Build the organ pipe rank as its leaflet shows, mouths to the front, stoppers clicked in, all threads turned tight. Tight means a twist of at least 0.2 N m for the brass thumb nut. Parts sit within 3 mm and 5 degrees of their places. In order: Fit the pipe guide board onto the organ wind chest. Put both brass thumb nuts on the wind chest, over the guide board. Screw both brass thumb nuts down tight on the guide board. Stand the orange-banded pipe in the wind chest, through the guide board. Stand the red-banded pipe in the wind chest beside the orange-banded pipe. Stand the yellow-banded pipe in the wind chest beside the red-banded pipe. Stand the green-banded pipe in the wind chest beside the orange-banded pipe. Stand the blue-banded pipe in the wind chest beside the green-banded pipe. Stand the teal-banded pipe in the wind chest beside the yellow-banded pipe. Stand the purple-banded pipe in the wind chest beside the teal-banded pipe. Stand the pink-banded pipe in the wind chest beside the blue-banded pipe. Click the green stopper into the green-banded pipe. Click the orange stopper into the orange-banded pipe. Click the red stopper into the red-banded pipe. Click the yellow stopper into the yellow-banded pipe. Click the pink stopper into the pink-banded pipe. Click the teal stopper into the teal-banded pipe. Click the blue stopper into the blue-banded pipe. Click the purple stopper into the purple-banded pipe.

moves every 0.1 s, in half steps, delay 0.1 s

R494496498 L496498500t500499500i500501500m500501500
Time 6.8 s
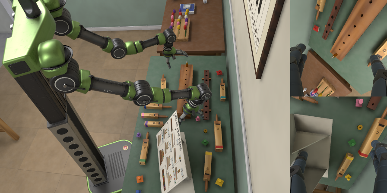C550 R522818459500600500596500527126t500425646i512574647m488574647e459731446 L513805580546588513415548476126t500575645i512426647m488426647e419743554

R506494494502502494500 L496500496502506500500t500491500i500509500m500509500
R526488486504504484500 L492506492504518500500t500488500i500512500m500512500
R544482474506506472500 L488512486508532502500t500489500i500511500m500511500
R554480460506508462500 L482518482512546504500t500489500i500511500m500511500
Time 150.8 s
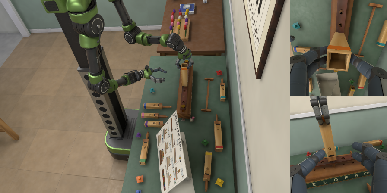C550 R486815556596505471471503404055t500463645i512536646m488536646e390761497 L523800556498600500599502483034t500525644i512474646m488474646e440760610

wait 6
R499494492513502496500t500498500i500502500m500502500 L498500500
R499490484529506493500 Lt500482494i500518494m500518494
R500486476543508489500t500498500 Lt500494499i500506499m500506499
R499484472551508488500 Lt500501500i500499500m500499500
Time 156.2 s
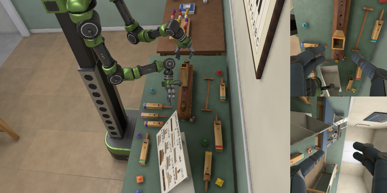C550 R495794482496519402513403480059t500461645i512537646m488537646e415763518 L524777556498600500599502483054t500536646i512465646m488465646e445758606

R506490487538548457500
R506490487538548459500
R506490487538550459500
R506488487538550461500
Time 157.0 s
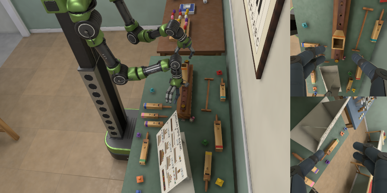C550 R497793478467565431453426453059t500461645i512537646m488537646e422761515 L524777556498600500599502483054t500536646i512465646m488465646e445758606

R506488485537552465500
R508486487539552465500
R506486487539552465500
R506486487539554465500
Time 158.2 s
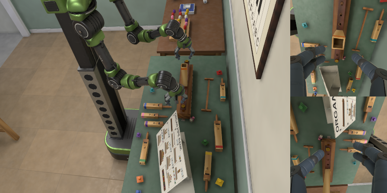C550 R502788473495598517400495503059t500461645i512537646m488537646e418762506 L524777556498600500599502483054t500536646i512465646m488465646e445758606

R502494498516524487500
R500496500509512492500
hold
hold
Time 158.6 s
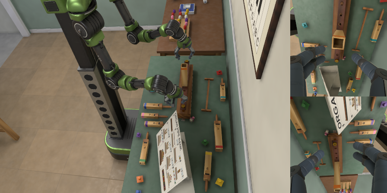C550 R503788472503597525401500513059t500461645i512537646m488537646e416762506 L524777556498600501599502483054t500536646i512465646m488465646e445758606

hold
hold
hold
hold
L497498505
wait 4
B506500500
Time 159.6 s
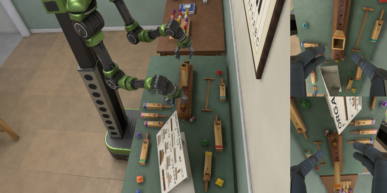C550 R503788472503597525401500513059t500461645i512537646m488537646e416762506 L523777556498600500599502483054t500536646i512465646m488465646e445758606

B516500500
B528499500
B538499499
B546499499
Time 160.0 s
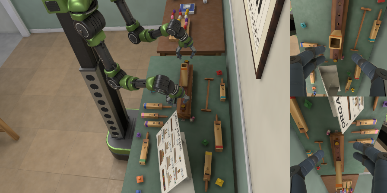C550 R507787471504597525401501513059t500461645i512537646m488537646e422762505 L528776555498600500599502483053t500536646i512465646m488465646e451758605

R508504499 B550499499
B552499500
B551499500
B547499500
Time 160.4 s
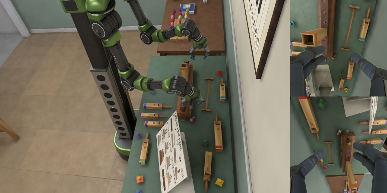C550 R531788466503597525401500513059t500461645i512537646m488537646e446762501 L552777550497600501599503483053t500536646i512465646m488465646e476758600

B540499499
B531499499
B520500500
B509500500
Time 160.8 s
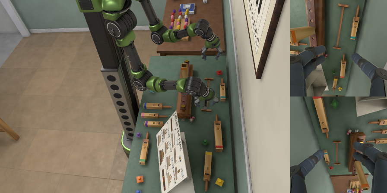C550 R546788463503597525401500513059t500461645i512537646m488537646e459762498 L567777547497600501599503483053t500536646i512465646m488465646e489758597

L492496503
hold
hold
hold
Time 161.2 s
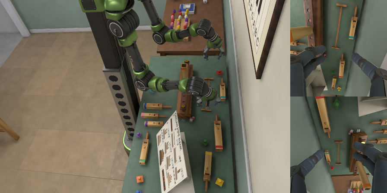C550 R546787463503597525401500513059t500461645i512537646m488537646e459762498 L567776547498600500599502483053t500536646i512465646m488465646e489758597

hold
hold
hold
hold
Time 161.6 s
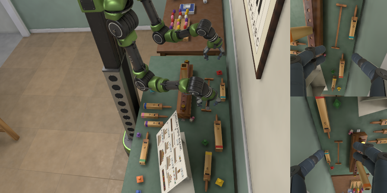C550 R547788463503597525401500513059t500461645i512537646m488537646e460762498 L568777547497600501599503483053t500536646i512465646m488465646e490758597

hold
R496502503 L496502503
R498516502e504518497 L498516502e504516499
R500536502e504536497 L500536502e504536499
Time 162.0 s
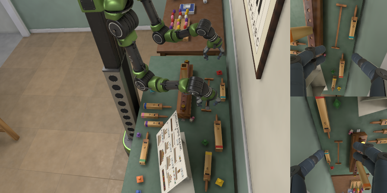C550 R546788463503597525401500513059t500461645i512537646m488537646e460762498 L568777547498600500599502483053t500536646i512465646m488465646e490758597

R500552502e502552500 L500554502e502552500
R500558502e502556500 L500560502e500556500
R498556502e502554500 L498556502e500554500
R496544503e504552497 L496544503e504550497
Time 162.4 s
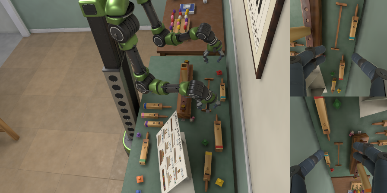C550 R547795463503597525401500513059t500461645i512537646m488537646e460769498 L568785547498600501599503483053t500536646i512465646m488465646e490765597

R496526503e504534497 L496526503e504534497
hold
hold
hold
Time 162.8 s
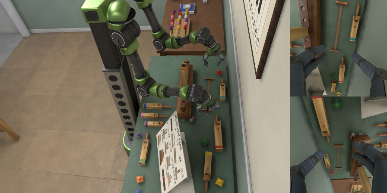C550 R547801463503597525401500513059t500461645i512537646m488537646e460776498 L568790547498600500599502483053t500536646i512465646m488465646e490772597

R508516501 L498500502
R518534499
R530558497
R536574496
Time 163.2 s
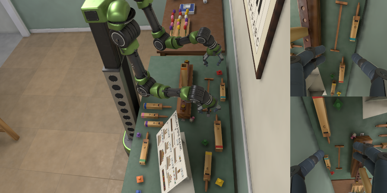C550 R549805463503597525401500513059t500461645i512537646m488537646e460776498 L568791547498600501599502483053t500536646i512465646m488465646e490772597

R540594495
R542608497
R542618495
R542620495
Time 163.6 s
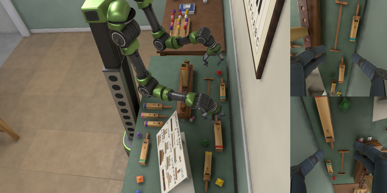C550 R556821462503597525401499513059t500461645i512537646m488537646e463775496 L568791547498600501599502483053t500536646i512465646m488465646e490772597

R538624496498500498500
R536622498
R530612499
R526598498
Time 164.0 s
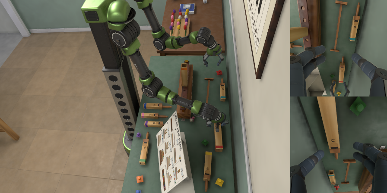C550 R563842461502597525401499513059t500461645i512537646m488537646e469773494 L568791547498600501599502483053t500536646i512465646m488465646e490772597

R520578497
R514560500
R506536501
R502516502
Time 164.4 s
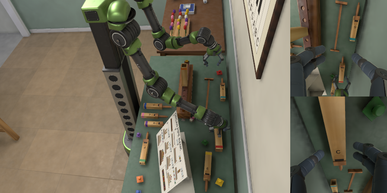C550 R566855460503597525401500513059t500461645i512537646m488537646e476771490 L568791547498600501599502483053t500536646i512465646m488465646e490772597

hold
hold
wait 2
R498516502 L502480489506498501500t500503500i500497500m500497500
R498532502 L506460477512496500500
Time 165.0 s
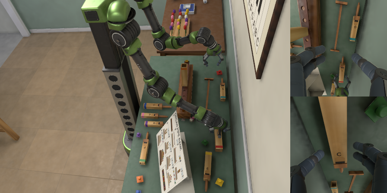C550 R566857460503597524401500513059t500461645i512537646m488537646e477770489 L568791547498600501599502483053t500536646i512465646m488465646e490772597

R498544502 L515434459518494501500t500503500m500497500
R500542500 L521422446524492500500
R498536500 L531410430528490497500
R498526500t500504500i500496500m500496500 L535408417529488493500
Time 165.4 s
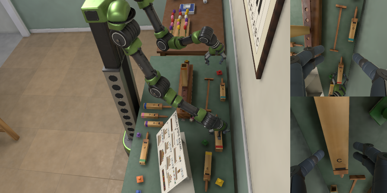C550 R566864460503597524401500513059t500461645i512537646m488537646e482768487 L571780540497599512599504487059t500539646i512463646m488462646e500764584

R496518501t500512500i500488500m500488500 L531424406527490491500
R496512503 L524450403525492490500
R498506502t500503500i500497500m500498500 L512482415519496493500
Rt500513497i500490498m500490498 L505506434515498493500
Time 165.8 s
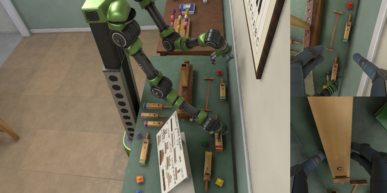C550 R566867460503597524401500513042t500470645i512529646m488529646e483767486 L576769527500597526600502493059t500539646i512462646m488462646e506754571

Rt500524491i500482495m500482495 L500512462
Rt500531487i500475492m500475492
hold
Rt500529487i500474491m500474491 L498500502
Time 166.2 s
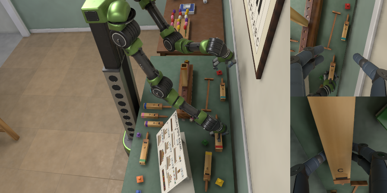C550 R566868460503597524401500513036t500474644i512527646m488527646e484767486 L577770518502595532600500494059t500539646i512462646m488462646e507749564

Rt500529488
R498496502
R498490502
R498484502
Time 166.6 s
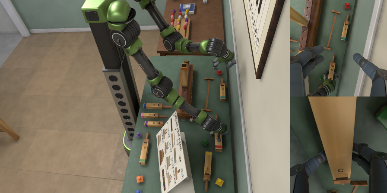C550 R566868460503597524401500513035t500475644i512527646m488527646e484767486 L577770518502595532600500494059t500539646i512462646m488462646e507749564

R498474502
R499462504498498498500
R501450520488488488500
R503440540476478478500
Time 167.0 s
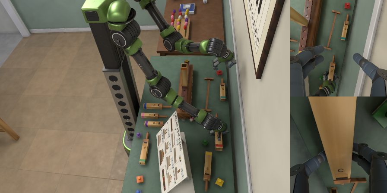C550 R567862461504597523401502511035t500475644i512527646m488527646e479769489 L577770518502595532600500494059t500539646i512462646m488462646e507749564

R504434560464468470500
R504430570459464464500
R505430578457460463500
R506430580457460463500
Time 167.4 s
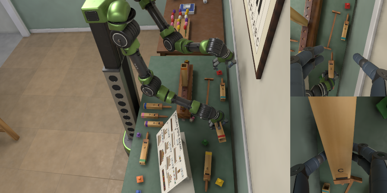C550 R568853469518598506402518493035t500475644i512527646m488527646e467774497 L577770518502595532600500494059t500539646i512462646m488462646e507749564

R508432584457460463500
R508436584457460463500
R509438586457460461500
R509438588457460461500
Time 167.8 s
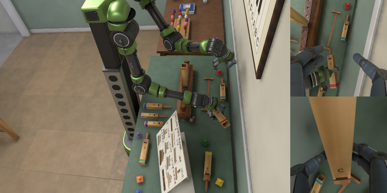C550 R570841484542590486415534460035t500475644i512527646m488527646e450777506 L577770518502595532600500494059t500539646i512462646m488462646e507749564

R507438588457460461500
R509438588457460463500
R509440586457460463500
R509440586457460463500
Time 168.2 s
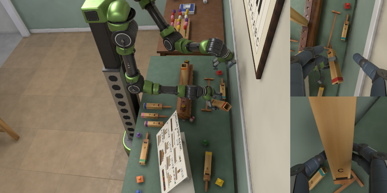C550 R572831497562576478432537436035t500475644i512527646m488527646e443777508 L577770518502595532600500494059t500539646i512462646m488462646e507749564

R508440584457460463500
R510438582457460461500
R509436578457458461500
R506436572457460463500
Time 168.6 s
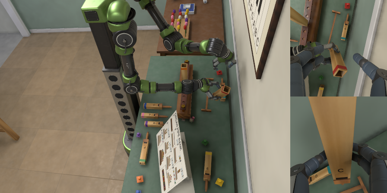C550 R574821510581554478457530415035t500475644i512527646m488527646e437777507 L577770518502595532600500494059t500539646i512462646m488462646e507749564

R507438564459462464500
R505442556462466468500
R505450544469470473500
R504460534476476478500
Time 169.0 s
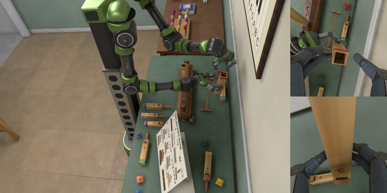C550 R576811521594533487481514403035t500475644i512527646m488527646e436777507 L577770518502595532600500494059t500539646i512462646m488462646e507749564

R501474520484486487500
hold
hold
hold
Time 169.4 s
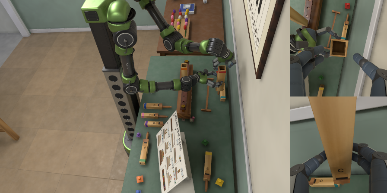C550 R577806524597525492490506401035t500475644i512527646m488527646e436777507 L577770518502595532600500494059t500539646i512462646m488462646e507749564

R498498502t500528489i500473491 L497516509
L498532514
L499544520500502500500
L499542520
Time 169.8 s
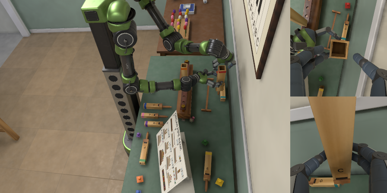C550 R577806524597525492490507401035t500474644i512527646m488527646e436777507 L577774519502595532600500494059t500539646i512462646m488462646e507750565

L499534516
L498528513498502500500t500496500i500504500m500504500
L499520508t500488500i500512500m500512500
L499514506t500488500
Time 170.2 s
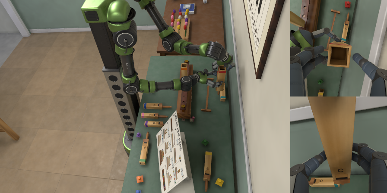C550 R577806524597525492490507401035t500474644i512527646m488527646e436777507 L577780521502595532600500492052t500535646i512466646m488466646e505753568

L499508504500500500500t500496499i500502500m500503500
Lt500486496i500510498m500511498
Lt500475490i500519494m500519494
Lt500468486i500526491m500526491
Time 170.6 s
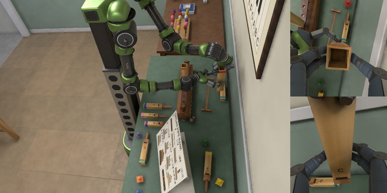C550 R577806524597525492490506401035t500474644i512527646m488527646e436777507 L578781521502595532600500492038t500527645i512472646m488472646e505754568

hold
Li500526491m500526491
hold
Rt500521493i500480494m500480494 Lt500471488
Rt500507498i500493498m500493498
Rt500499500i500501500m500501500
Rt500498500i500502500m500502500
Rt500497500i500503500m500503500
Rt500497500i500504500m500504500
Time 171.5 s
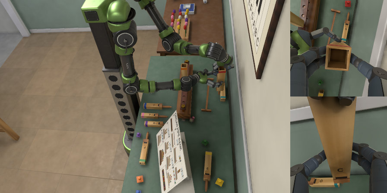C550 R577806524597524492490507401040t500472644i512529646m488529646e436777507 L578781521502595532600500492036t500525644i512473646m488473646e505754568

Rt500491501i500508500m500508500
Rm500506500
hold
Ri500502500
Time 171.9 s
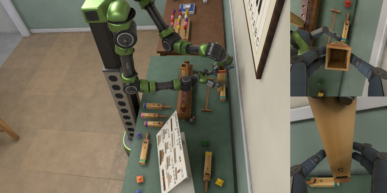C550 R577806524597525492490507401055t500464645i512536646m488535646e436777507 L578781521502595532600500492036t500525644i512473646m488473646e505754568

hold
R492498503
R484496503
R470492505
R458488505 L496498503
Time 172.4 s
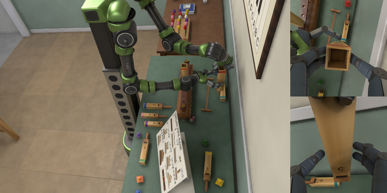C550 R576806524597525492490507401057t500463645i512537646m488536646e435777507 L578781521502595532600500492036t500525644i512473646m488473646e505754568

R442484508
R435480501498498500500
R441478465483492507500t500505500i500497500m500497500
R454478423462486515500t500501500i500498500m500499500
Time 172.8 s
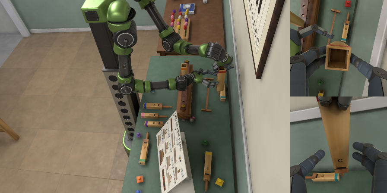C550 R566804525597525492491506401057t500463645i512537646m488536646e425775506 L577781521502595532600500492036t500525644i512473646m488473646e505754568

R464478386447484523500t500506499i500495500m500495500
R464480370440484530500t500499500i500499500m500500501 L499498504
R458480363437484533500 L487498516
R452478362437484533500m500502500 L473496533498502500500
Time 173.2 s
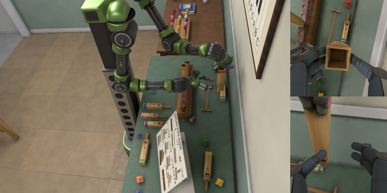C550 R560800507594535493502477403051t500466645i512534646m488534647e424774513 L577781522502595532600500492036t500525644i512473646m488473646e505754569

R442478364439484533500 L454494552
R435476369440482530500i500501500 L442492567496504503500
R428476372444482526500 L429490583496504503500
R420476378447480523500 L418490593496504503500
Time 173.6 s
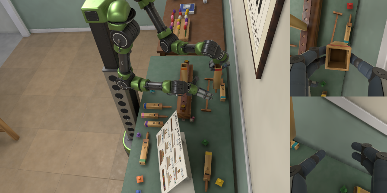C550 R552797486588546489516449415053t500464645i512534646m488535646e429775516 L572781528503595530600500491036t500525644i512473646m488473646e500760574

R415474383448482519500 L412490600496504503500
R408470388448484517500 L410490603498504502500
R403468395450486515500 L410490605498504502500
R398468400449488513500 L410490605498504502500
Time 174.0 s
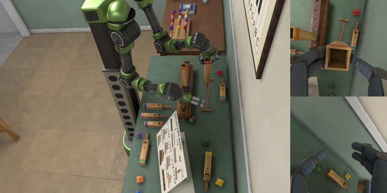C550 R538793466584552484531429436054t500464645i512535646m488535646e434776518 L558779544502596527599501488036t500525644i512473646m488473646e490769587

R393472407450490515500 L417490595496504503500
R388480412448490519500 L427492585496504503500
R381494421451488525500 L439494569498504502500
R378512427459488531500 L453494557
